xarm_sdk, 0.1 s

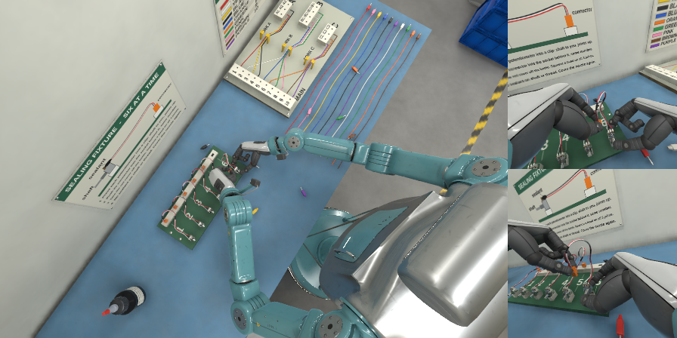R 545 115 47, -16 85 -50, 98 19 1, 8, tips 15 30 124, 15 62 125, 7 45 62. L 550 150 97, 17 -47 -87, -95 -30 -2, 0, tips 15 -37 124, 16 -54 125, 7 -45 64. Base. Camera 341 228 1139, 15 -14 -98, -68 -73 0
right.set_servo_cartesian([545.1, 115.0, 46.7, 178.3, -60.1, 102.3])
right.set_gripper_position(73)
right.move_thumb(14.9, 30.1, 123.6)
right.move_index(15.4, 61.8, 124.9)
right.move_middle(6.8, 45.1, 62.2)
left.set_servo_cartesian([550.4, 149.9, 96.8, -178.7, -29.8, -73.1])
left.set_gripper_position(0)
left.move_thumb(14.7, -37.0, 123.7)
left.move_index(16.2, -54.4, 125.4)
left.move_middle(6.5, -45.2, 63.5)
base.move(0.0, 0.0, 0.0)

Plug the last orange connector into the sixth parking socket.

right.set_servo_cartesian([543.0, 114.6, 46.4, 179.7, -60.2, 102.1])
right.set_gripper_position(0)
right.move_thumb(15.8, 43.4, 119.6)
right.move_index(17.3, 48.7, 120.6)
right.move_middle(6.8, 45.1, 62.1)
left.set_servo_cartesian([548.5, 139.0, 90.9, -178.2, -29.5, -72.4])
left.set_gripper_position(2)
left.move_thumb(16.2, -50.1, 119.2)
left.move_index(18.3, -41.2, 120.1)
left.move_middle(6.5, -44.6, 63.7)
base.move(0.1, 0.1, 0.0)
